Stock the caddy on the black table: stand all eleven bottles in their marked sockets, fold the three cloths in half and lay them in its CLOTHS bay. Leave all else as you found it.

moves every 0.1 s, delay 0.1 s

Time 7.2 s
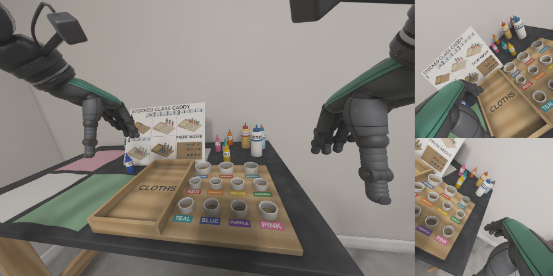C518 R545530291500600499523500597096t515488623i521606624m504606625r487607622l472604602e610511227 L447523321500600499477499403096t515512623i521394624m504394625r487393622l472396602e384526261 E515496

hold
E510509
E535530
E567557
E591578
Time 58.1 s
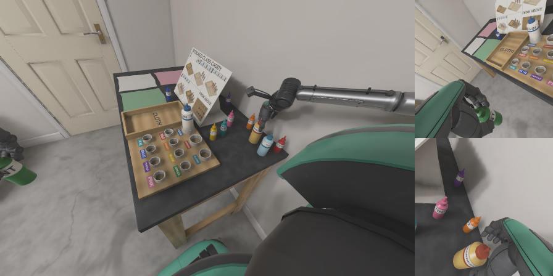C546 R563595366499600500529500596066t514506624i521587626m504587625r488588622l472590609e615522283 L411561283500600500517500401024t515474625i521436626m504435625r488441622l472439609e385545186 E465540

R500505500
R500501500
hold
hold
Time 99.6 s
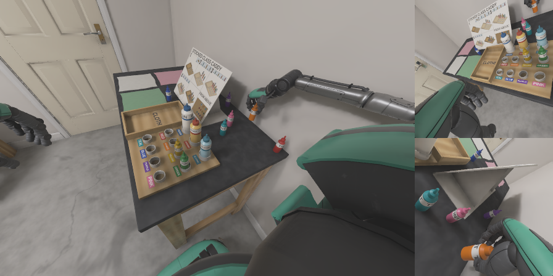C546 R561590389520596518437498578025t515525625i521566626m504565625r488560621l473561609e612533292 L414561291500600500482500402042t515482625i522425626m504425625r488425622l472422609e385548194 E465540

R489462495e500503501
R482469492499501500500m500501500
R473477488500502500500t501507498i500495498m500499500
R466484484500503500500t501512498i500493498m500498500
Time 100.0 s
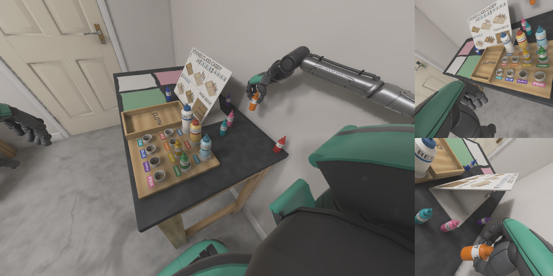C546 R555575386520596518438499578026t515525624i521565626m504566625r488560621l473561609e612533292 L414561291500600500482500402042t515482625i522425626m504425625r488425622l472422609e385548194 E465540

R462488482500504500500t501512498i500492498
R460490481500504500500t501514497i500490498m500497499
R459491481500503500500t501512497i500491497
R459491481500503500500t500508498i499492498m500498499
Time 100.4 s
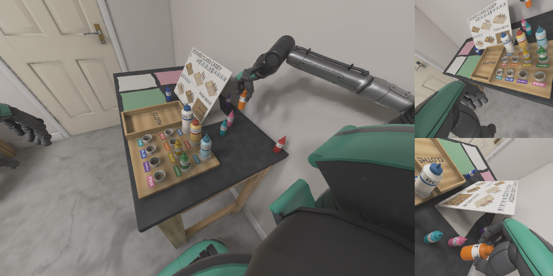C546 R539570378521596517442498581024t515527624i522566626m504565625r488560621l473561609e609533296 L414561291500600500482500402042t515482625i522425626m504425625r488425622l472422609e385548194 E465540

R460491480499503500500t500506498i499493498
R460490480499503500500t500505499i499494499m500499500
R459491481500503499500
R459491481500503499500t501509498i500493498
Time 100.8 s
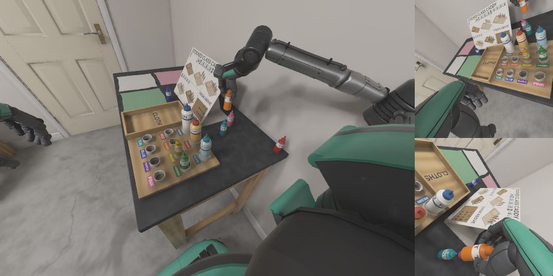C546 R521566369522596515446499584025t515526624i521565626m504565625r488560621l473561609e602533305 L414561291500600500482500402042t515482625i522425626m504425625r488425622l472422609e385548194 E465540

R458492481500503500500e471497526
R458493482500503500500t501507498i500494498
R458495483500503500500t501507499
R457498484
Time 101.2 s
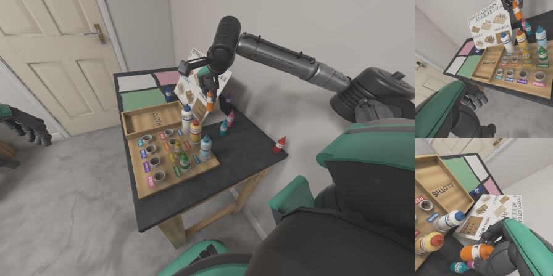C546 R503563361523596514450499586024t515526624i522565626m504565625r488560621l473561609e590533316 L414561291500600500482500402042t515482625i522425626m504425625r488425622l472422609e385548194 E465540

R457499485500501500500t501508498
R457500486500502500500t501507499i499495499e459496518
R457500486t501506499
R458501486501501500500
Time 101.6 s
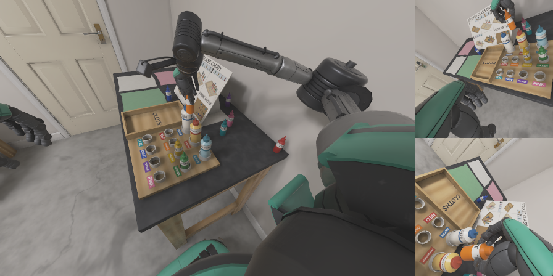C546 R485563354524596513452500588024t515526624i521566626m504565625r488560621l473561609e573532325 L414561290500600500482500402042t515482625i522425626m504425625r488425622l472422609e385547194 E465540

R463506487501501501500t501505499
R471515490500501501500
R481524493500501500500t500504499i500495499m501500500
R490534496
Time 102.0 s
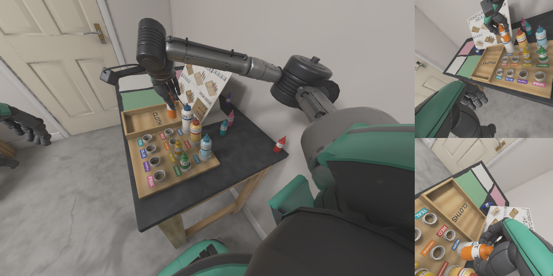C546 R471567349524596513454499589025t515526624i521566626m504565625r488560621l473561609e557532329 L414561290500600500482500402042t515482625i522425626m504425625r488425622l472422609e385547195 E465540

R495540498e498512500
R499543500t501505499
R501539500t501506499
R501534500m500499499
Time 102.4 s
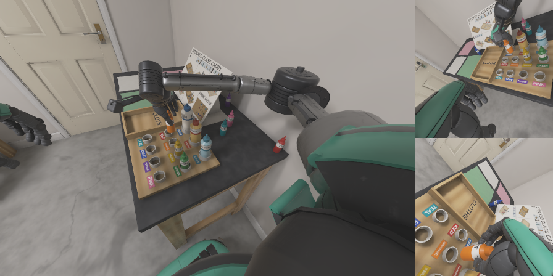C546 R468585348524596513454500589025t515525624i521565626m504565625r488560621l473561609e554538329 L414561291500600500482500402042t515482625i522425626m504425625r488425622l472422609e385548194 E465540

R501525500
R501519500
R500511500
R500504500t501507499i499495499
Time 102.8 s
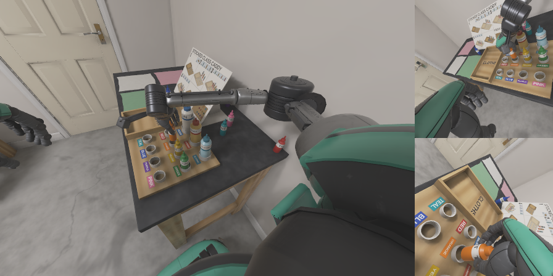C546 R469595348524596512454500589025t515525624i521565626m504565625r488560621l473561609e555543329 L414561291500600500482500402042t515482625i522425626m504425625r488425622l472422609e385548194 E465540

hold
Ri500494498
Rt501506499
R500501499501500501500t501505499i500495499
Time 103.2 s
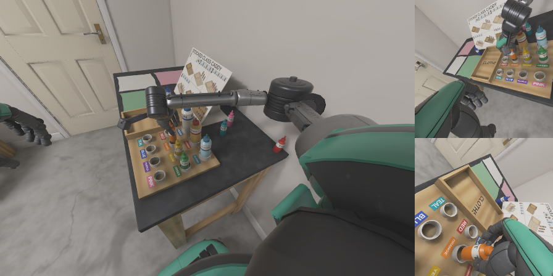C546 R469596348524596513454500589025t515526625i521565626m504565625r488560621l473561609e555544329 L414561291500600500482500402042t515482625i522425626m504425625r488425622l472422609e385548194 E465540

R501504499502500503500
R501506499502500503500
R501505499
R500506499t501504499
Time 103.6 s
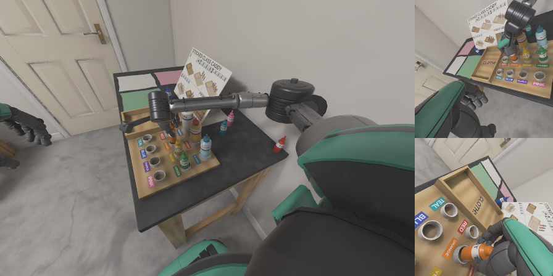C546 R469597348520597515454496589025t515525625i522565626m504565625r488560621l473561609e556545328 L414561291500600500482500402042t515482625i522425626m504425625r488425622l472422609e385548194 E465540

R500507500
R500508500
R500507500t500506499
R500507500t500507499
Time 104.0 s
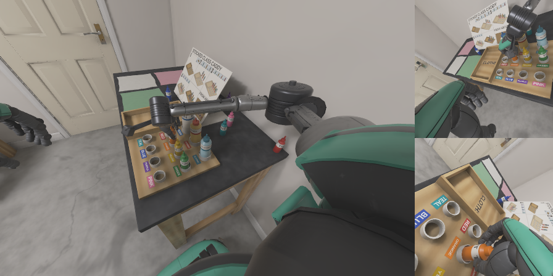C546 R469601348520597515454496589025t516525624i522565626m504565624r488560621l473561609e556546328 L414561291500600500482500402042t515482625i522425626m504425625r488425622l472422609e385548194 E465540

R500506500e499499500
R500504500
Rt501505499
Rm499500500
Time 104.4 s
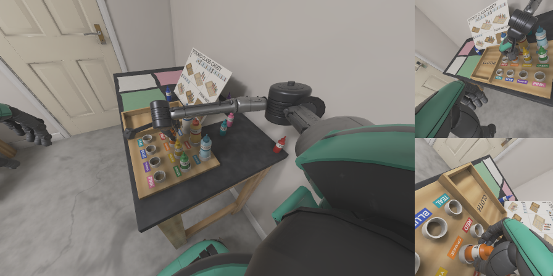C546 R469603348520597515454496589025t515526624i521565626m504565625r488560621l473561609e556546328 L414561291500600500482500402042t515482625i522425626m504425625r488425622l472422609e385548195 E465540

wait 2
Rt501503499i500498499
Rt500500501i501500500m501500500
Rt500499500i500501500m501501500r500501500l500501500
Rt500498500i500502500m500502500r500502500l500502500
Rt500498500i499502500m500503500r500503500l500503500
Rt500497500i500503500m500503500r500504500l500504500
Rt500493500i500509500m500508501r500509500l500510500
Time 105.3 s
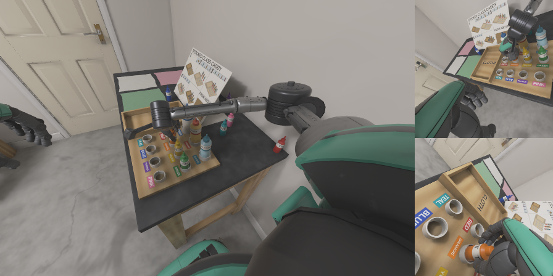C546 R469603348520597515454496589029t515523625i522568626m504568625r487562621l473563609e556546328 L414561291500600500482500402042t515482625i522425626m504425625r488425622l472422609e385548194 E465540

Rt500495500m500506501r500510500l500511500
Ri499505499m500504500r500510500l500511500
Rt501500500l500506500
Rm500501500
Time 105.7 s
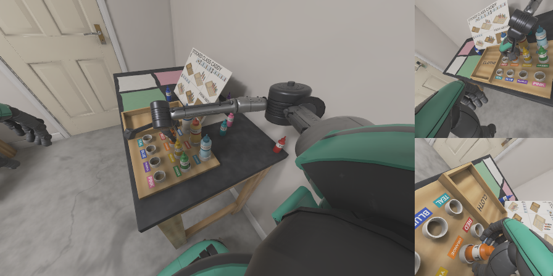C546 R469603348520597515454496589042t514518625i521576626m504574625r487573621l473575609e556546328 L414561291500600500482500402042t515482625i522425626m504425625r488425622l472422609e385548194 E465540

Ri500499500
hold
hold
R500492499t500495500i500505500m500505500r500505500l500505500
R500483499
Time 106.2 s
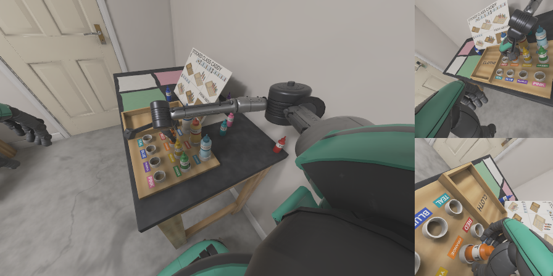C546 R469603348520597515454496589042t515518625i521575625m504576625r487576621l473578609e556546328 L414561291500600500482500402042t515482625i522425626m504425625r488425622l472422609e385548194 E465540

R500474500
R500468500
R500459500
R500454499e500481502
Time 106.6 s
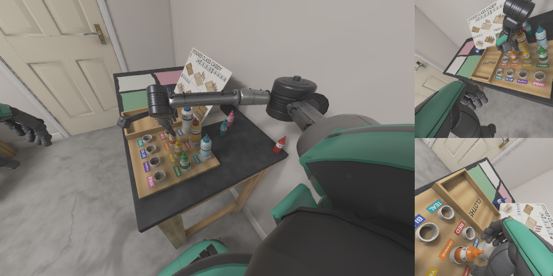C546 R469591348520597515454496589052t515513625i521580625m504580625r487580621l473583609e556543329 L414561291500600500482500402042t515482625i522425626m504425625r488425622l472422609e385548194 E465540

R501453499e500479501
R503455500499500500500e501482501
R509461501e507485499
R518471502500499499500
